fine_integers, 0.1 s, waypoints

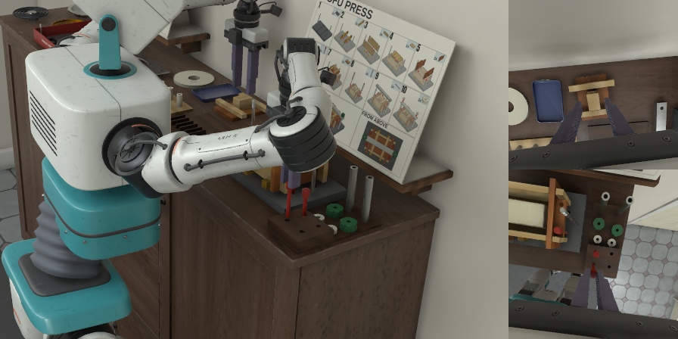R 358 -217 124, 0 0 -100, 9 -100 0, 14. L 559 356 74, 0 0 -100, 15 -99 0, 50. Base. Camera -438 -1458 913, 44 77 -46, 88 -48 5
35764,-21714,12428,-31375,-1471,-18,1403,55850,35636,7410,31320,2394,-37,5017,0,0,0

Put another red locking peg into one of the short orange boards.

36822,-19134,16728,-31338,-1447,-32,3,55845,35633,7403,31297,2426,-45,5017,-19,7,2
